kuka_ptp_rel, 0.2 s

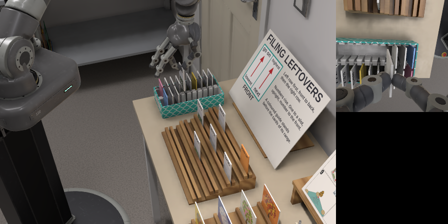R joints -98 53 -52 96 26 73 140, 317 490 987, -7 -8 -99, -66 -75 10, 0, tips 0 -13 175, 30 95 176, 0 9 178, -30 98 175. Torso joints 858. Base. Camera 1039 -619 1946, -43 61 -67, 84 54 -5

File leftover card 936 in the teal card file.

PTP_REL {A1 0.56, A2 1.21, A3 0.85, A4 0.07, A5 1.48, A6 -1.38, A7 -0.17}
